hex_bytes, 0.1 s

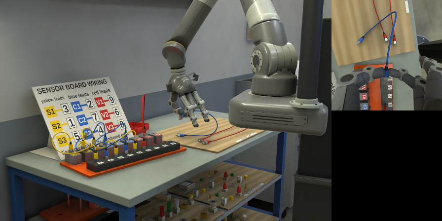R 79 368 1704, 16 98 12, 63 -1 -78, 6, tips 0 -17 157, 30 94 176, 0 13 160, -30 95 176. Base. Camera 506, 0 20 98, 100 -1 0

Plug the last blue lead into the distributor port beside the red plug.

74C7DB84D8209177A7FFF800800800800800800800800800800800800800800800
